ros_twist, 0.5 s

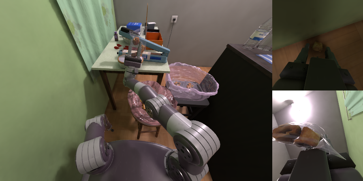R 530 54 937, 37 -16 92, -10 97 22, 39. L 395 431 33, 29 52 -80, 87 -49 0, 56. Base. Head 5 48. Camera 20 8 1129, 67 6 -74, 9 -100 0

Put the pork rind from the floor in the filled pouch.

right_twist: {linear: {x: 0.000, y: -0.001, z: -0.023}, angular: {x: 0.00, y: 0.00, z: 0.00}}
right_gripper: {position: 0.038}
left_twist: {linear: {x: -0.001, y: 0.000, z: -0.023}, angular: {x: 0.00, y: 0.00, z: 0.00}}
left_gripper: {position: 0.056}
cmd_vel: {linear: {x: 0.000, y: 0.000}, angular: {z: 0.000}}
head: {pan: 0.00, tilt: 0.00}
